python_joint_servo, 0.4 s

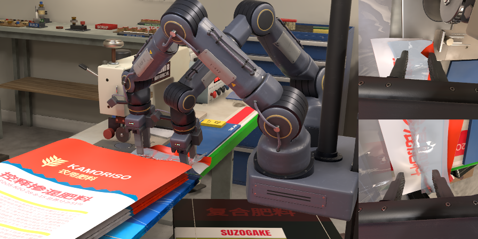R joints -64 68 -14 79 -11 69 62, 335 137 25, 0 -37 -93, 0 -93 37, 49. L joints 1 45 14 94 -26 47 27, 500 104 34, 0 -19 -98, -1 -98 19, 35. Torso joints 428. Base. Camera -225 1556 586, 37 -89 -28, -92 -39 2
right.servo_j([-1.119, 1.193, -0.237, 1.383, -0.185, 1.197, 1.083])
right.gripper.move(0.049)
left.servo_j([0.020, 0.780, 0.238, 1.637, -0.449, 0.820, 0.463])
left.gripper.move(0.035)
torso.move(0.428)
base.move(0.000, 0.000, 0.000)

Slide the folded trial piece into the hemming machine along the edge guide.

right.servo_j([-1.118, 1.196, -0.237, 1.382, -0.185, 1.198, 1.083])
right.gripper.move(0.050)
left.servo_j([0.039, 0.784, 0.254, 1.640, -0.429, 0.805, 0.443])
left.gripper.move(0.036)
